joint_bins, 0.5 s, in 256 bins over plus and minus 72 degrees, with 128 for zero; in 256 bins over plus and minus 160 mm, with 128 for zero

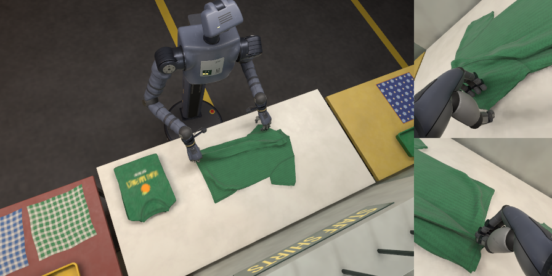R joints 2 22 -23 113 17 -66 27, 466 -130 78, -2 21 -98, 99 12 0, 0, tips 15 44 124, 22 51 126, 4 50 124, -12 46 122, -28 49 109. L joints -29 15 7 124 2 -62 25, 344 327 36, -1 0 -100, -94 -34 1, 44, tips 15 -18 124, 21 -76 125, 4 -76 125, -13 -76 122, -27 -78 109. Torso joints 811. Base. Camera 865 -364 1584, -31 19 -93, 27 96 11

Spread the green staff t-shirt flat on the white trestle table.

128 128 128 128 128 128 128 0 128 128 128 128 128 128 128 128 128 128 128 128 128 128 128 128 129 128 125 129 132 127 116 128 128 128 128 128 128 128 128 128 128 128 128 128 128 128 128 128 128 128
